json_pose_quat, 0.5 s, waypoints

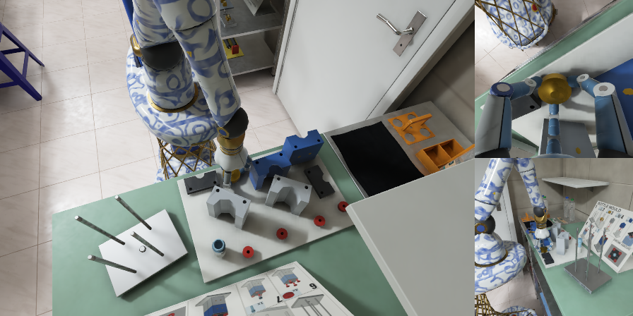R 348 99 845, 0 0 -100, 88 48 0, 46, tips 0 -29 146, 27 16 146, -28 17 146. Base. Camera 671 -16 1535, -46 19 -87, 33 94 3
{"arm": {"position": [0.348, 0.099, 0.845], "rotation": [0.000, -0.512, -0.859, -0.002], "gripper": 0.046, "thumb": [0.000, -0.029, 0.146], "index": [0.027, 0.016, 0.146], "middle": [-0.028, 0.017, 0.146]}, "base": [0.000, 0.000, 0.000]}

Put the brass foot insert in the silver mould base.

{"arm": {"position": [0.362, 0.082, 0.941], "rotation": [-0.034, -0.568, -0.822, -0.020], "gripper": 0.032, "thumb": [0.000, 0.001, 0.130], "index": [-0.011, -0.007, 0.121], "middle": [0.010, -0.006, 0.121]}}
